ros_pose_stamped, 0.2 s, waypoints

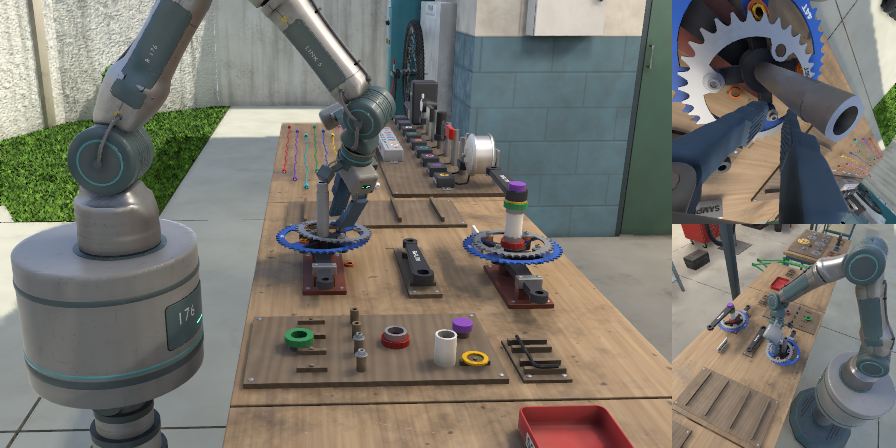R 414 187 92, -32 36 -88, -58 66 48, 21. Base. Camera 756 -1114 513, -25 92 -32, 97 26 0
pose: {position: {x: 0.4137, y: 0.1866, z: 0.0917}, orientation: {x: 0.341, y: -0.906, z: -0.234, w: 0.087}}
gripper: {position: 0.0215}
base: {forward: 0.0000, left: 0.0000, turn_left: 0.000}

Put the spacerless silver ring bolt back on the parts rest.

pose: {position: {x: 0.4158, y: 0.1875, z: 0.0912}, orientation: {x: 0.300, y: -0.908, z: -0.279, w: 0.092}}
base: {forward: 0.0001, left: 0.0000, turn_left: 0.000}
